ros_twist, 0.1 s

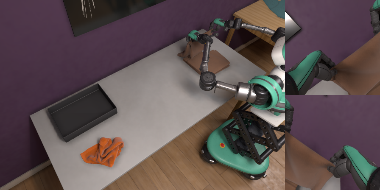R 716 -121 215, 41 11 -90, 90 8 42, 4, tips 16 31 124, 22 51 126, 3 51 127, -13 47 122, -27 88 110. L 719 88 211, 41 -11 -91, -90 13 -42, 0, tips 16 -35 124, 22 -51 126, 2 -49 126, -13 -47 122, -28 -49 109. Base. Camera -132 1179 1279, 48 -35 -80, -59 -81 0

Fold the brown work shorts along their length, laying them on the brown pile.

right_twist: {linear: {x: -0.062, y: 0.002, z: -0.026}, angular: {x: -0.01, y: -0.03, z: 0.00}}
right_gripper: {position: 0.000}
right_thumb: {thumb_x: 0.000, thumb_y: 0.000, thumb_z: 0.000}
right_index: {index_x: 0.000, index_y: 0.000, index_z: 0.000}
right_middle: {middle_x: 0.000, middle_y: 0.000, middle_z: 0.000}
right_ring: {ring_x: 0.000, ring_y: 0.000, ring_z: 0.000}
right_little: {little_x: 0.000, little_y: 0.000, little_z: 0.000}
left_twist: {linear: {x: -0.060, y: -0.002, z: -0.026}, angular: {x: 0.00, y: -0.05, z: 0.01}}
left_gripper: {position: 0.000}
left_thumb: {thumb_x: 0.000, thumb_y: 0.000, thumb_z: 0.000}
left_index: {index_x: 0.000, index_y: 0.000, index_z: 0.000}
left_middle: {middle_x: 0.000, middle_y: 0.000, middle_z: 0.000}
left_ring: {ring_x: 0.000, ring_y: 0.000, ring_z: 0.000}
left_little: {little_x: 0.000, little_y: 0.000, little_z: 0.000}
cmd_vel: {linear: {x: 0.000, y: 0.000}, angular: {z: 0.00}}
